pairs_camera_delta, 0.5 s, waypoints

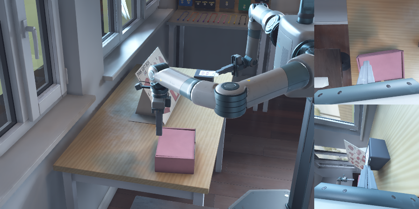R 369 -192 2479, -85 34 -40, 12 87 49, 0. L 8 112 1675, -1 90 44, 11 -44 89, 0. Base. Camera 1000, 0 -90 -44

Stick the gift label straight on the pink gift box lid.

R: position x=+9 y=-56 z=-30 rotation rx=+0.9 ry=+0.0 rz=-0.4 grip=-1 | L: position x=+0 y=+0 z=+0 | base forward=+0 left=+0 turn_left=+0.0
